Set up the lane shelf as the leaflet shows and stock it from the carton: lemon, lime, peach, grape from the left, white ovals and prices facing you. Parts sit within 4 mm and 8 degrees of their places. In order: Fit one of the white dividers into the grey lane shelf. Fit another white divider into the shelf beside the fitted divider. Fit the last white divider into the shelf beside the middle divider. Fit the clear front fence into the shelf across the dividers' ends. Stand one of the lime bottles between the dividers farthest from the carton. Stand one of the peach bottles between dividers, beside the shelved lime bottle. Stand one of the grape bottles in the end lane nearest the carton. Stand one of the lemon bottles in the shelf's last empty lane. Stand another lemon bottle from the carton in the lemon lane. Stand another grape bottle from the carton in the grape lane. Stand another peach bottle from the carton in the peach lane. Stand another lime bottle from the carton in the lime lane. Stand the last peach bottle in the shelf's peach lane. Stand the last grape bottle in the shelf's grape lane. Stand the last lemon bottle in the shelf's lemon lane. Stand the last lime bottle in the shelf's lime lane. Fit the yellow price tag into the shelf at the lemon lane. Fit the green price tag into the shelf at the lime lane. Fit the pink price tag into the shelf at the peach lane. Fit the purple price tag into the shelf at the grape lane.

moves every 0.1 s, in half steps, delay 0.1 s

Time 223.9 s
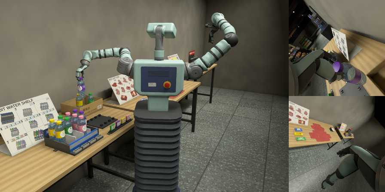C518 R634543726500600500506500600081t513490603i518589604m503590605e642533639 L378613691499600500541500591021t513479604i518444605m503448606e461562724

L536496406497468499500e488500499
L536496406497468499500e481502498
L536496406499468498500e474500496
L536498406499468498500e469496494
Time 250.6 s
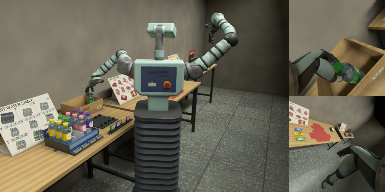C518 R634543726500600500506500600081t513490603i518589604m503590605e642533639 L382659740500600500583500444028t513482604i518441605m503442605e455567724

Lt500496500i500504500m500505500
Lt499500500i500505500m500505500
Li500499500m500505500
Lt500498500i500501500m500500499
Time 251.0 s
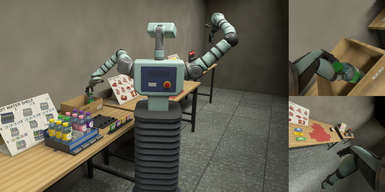C518 R634543726500600500506500600081t513490603i518589604m503590605e642533639 L382659740499600500583500444022t513481605i518445606m503447605e455567724

Lt501492498i500503499m500500499
Li500504499m500501499
L501496497t500493499i500505499m500502500
L501486497t500495499
L499470498m500503499e511486499
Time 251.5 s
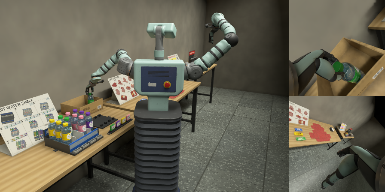C518 R634543727500600500506500600081t513490603i518589604m503590605e642533639 L382658740499600500583500444021t513479604i518445606m503447605e455567724

L499436498500502500500t500494499e522476499
L501402497500508500500e536460497
L503388497500512500500e527452492
L502394495500516500500
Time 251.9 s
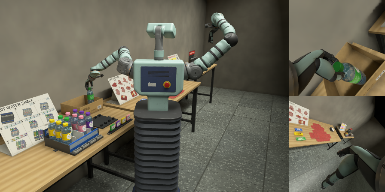C518 R633543727500600500506500600081t513490603i518589604m503590605e642533639 L382640740499600500580500440020t513479605i518445606m503448605e461559723

L501426484500518500500
L501462469500522500500
L500478452500524500500
L500480438499522498500
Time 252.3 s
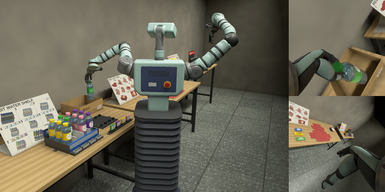C518 R634543726500600500506500600081t513490603i518589604m503590605e642533639 L382630735499600500571501429020t513479605i518445606m503448605e461552721

L503478420499522498500
L505476405500522500500
L507476400500522500500e452464471
L506476398499524498500
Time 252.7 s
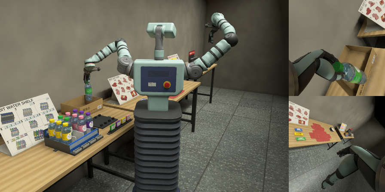C518 R634543726500600500506500600081t513490603i518589604m503590605e642533639 L383625714499600500556501417020t513479605i518445606m503448605e451544716

L506476398499524498500
L504476399499522498500
L504474399499522498500
L505474401499524498500
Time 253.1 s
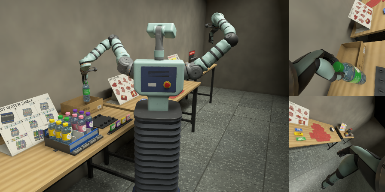C518 R634543726500600500506500600081t513490603i518589604m503590605e642533639 L384621695499600500542501409020t513479605i518445606m503448605e442539710

L506474398497524499500e442480450
L506474398497522499500e441482443
L506474398499522498500m500501500
L506472398500524500500
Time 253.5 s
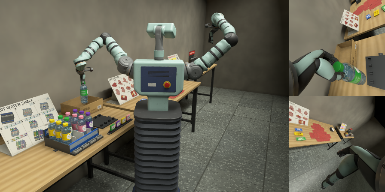C518 R633543726500600500506500600081t513490603i518589604m503590605e642533639 L386616671499600500524500403020t513479605i518445606m503448605e425534696

L504472399500524500500
L504474399497522499500
L507480400497522499500
L507486400497524499500
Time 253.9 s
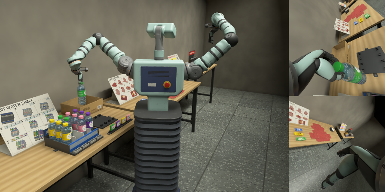C518 R633543726500600500506500600081t513490603i518589604m503590605e642533639 L387611649499600500506501400020t512479605i518445606m503448605e414535682

L505488401497524499500
L504490399500522500500
L504492399498522501500
L507494400497522499500
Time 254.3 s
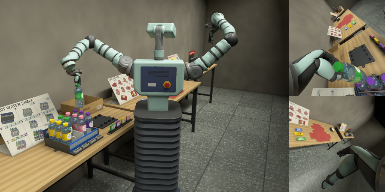C518 R633543726500600500506500600081t513490603i518589604m503590605e642533639 L388610627499600501488501401020t512479605i518445606m503448605e404541667

L508496402497522499500
L506496403498524501500
L506494403498524501500
L507496404498522501500
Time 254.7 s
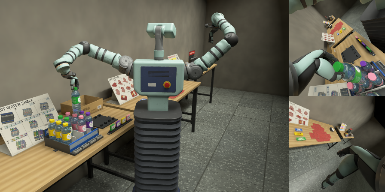C518 R633543726500600500506500600081t513490603i518589604m503590605e642533639 L390610606500600501471501404020t512479605i518445606m503448605e397550651

L505500421498520501500
L503504439497520499500t501494498i499506498
L503518453498520501500
L502544462498520501500e501526464
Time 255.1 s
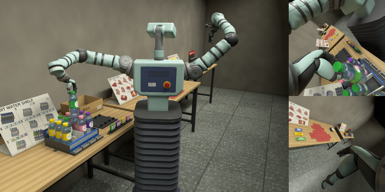C518 R633542726500600500506500600081t513490603i518589604m503590605e642533639 L390613591500600501456501410020t513479604i518445605m503448605e395561640

L501562473496522502500e500522476
L500562487496522502500
L500558500498522501500
L501554502498518501500
